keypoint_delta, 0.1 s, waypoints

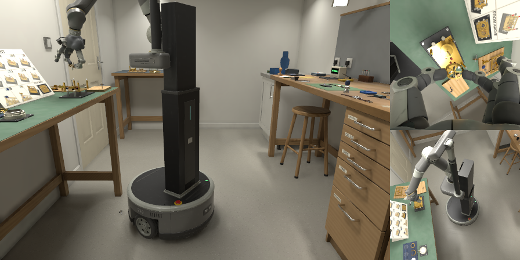R -695 75 1480, -28 94 19, -82 -34 46, 30, tips 0 -29 158, 30 101 173, 0 25 160, -30 104 172. Base. Camera 1130, 0 30 96, 100 0 0

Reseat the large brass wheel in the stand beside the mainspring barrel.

R489513517513499500534515487t500503499i500500500m500496499r500500500
